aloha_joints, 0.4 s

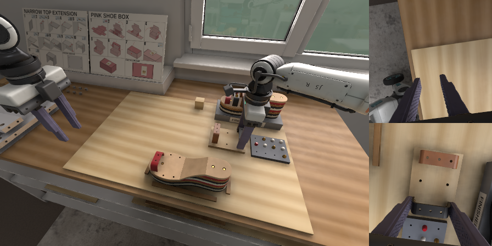R joints 92 21 -99 71 -86 83 -37, 554 -119 44, 0 0 -100, 100 -6 0, 76. L joints 121 78 -110 111 99 -97 -61, 387 399 151, 0 0 -100, 100 -6 0, 40. Torso joints 268. Base. Camera 151 15 480, 70 13 -70, 19 -98 0
[2.110, 1.360, -1.925, 1.930, 1.734, -1.697, -1.067, 0.31, 1.603, 0.367, -1.725, 1.239, -1.493, 1.444, -0.649, 0.59, 0.268, 0.000, 0.000, 0.000]

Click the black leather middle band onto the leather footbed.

[2.108, 1.362, -1.926, 1.931, 1.732, -1.693, -1.068, 0.31, 1.701, 0.339, -1.702, 1.312, -1.427, 1.516, -0.552, 0.52, 0.269, 0.000, 0.000, 0.000]
